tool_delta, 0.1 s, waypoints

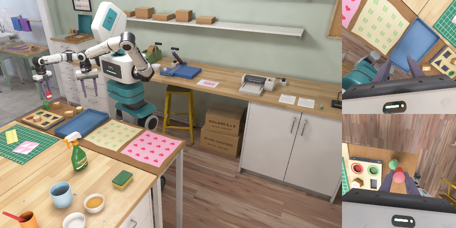R -949 842 1776, 1 100 0, 49 0 87, 38. L -530 727 1514, 0 100 0, -96 0 -29, 57. Base. Camera 1837, -1 50 86, 100 2 0

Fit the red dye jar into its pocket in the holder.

R495471500501500501490 L524482513501500492500 B500500500
